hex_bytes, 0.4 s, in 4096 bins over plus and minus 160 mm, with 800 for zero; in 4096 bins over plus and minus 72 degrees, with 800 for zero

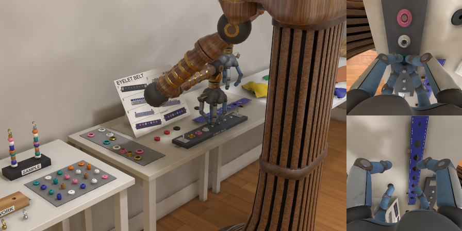R 309 804 2478, 0 100 0, 3 0 -100, 96, tips 0 -58 179, 58 0 178, 0 58 178, -58 0 178. L 209 886 2119, 0 100 0, -100 0 -4, 16, tips 0 18 178, 19 1 180, 0 -18 179, -19 0 180. Base. Camera 942, 0 38 93, 100 -1 0

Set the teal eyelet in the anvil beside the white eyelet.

80080080080080080082580080080080080080080080080080080080080880389B800800800FE8800800800800800800800800800800800800800800800
